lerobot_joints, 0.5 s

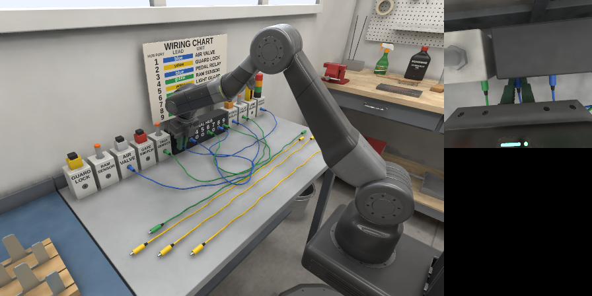R joints -15 52 62 -5 51 18, 731 101 47, 25 0 -97, 0 -100 0, 11. Torso joints 420. Base. Camera 16 627 556, 59 -63 -51, -72 -69 1
{"j1.pos": -15.2, "j2.pos": 52.1, "j3.pos": 62.3, "j4.pos": -4.7, "j5.pos": 51.4, "j6.pos": 17.8, "grip.pos": 10, "t1.pos": 420.3, "forward.pos": 0.0, "left.pos": 0.0, "turn_left.pos": 0.0}

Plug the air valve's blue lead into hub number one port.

{"j1.pos": -15.3, "j2.pos": 52.2, "j3.pos": 62.2, "j4.pos": -5.3, "j5.pos": 51.3, "j6.pos": 18.2, "grip.pos": 19, "t1.pos": 420.3, "forward.pos": 0.0, "left.pos": 0.0, "turn_left.pos": 0.0}
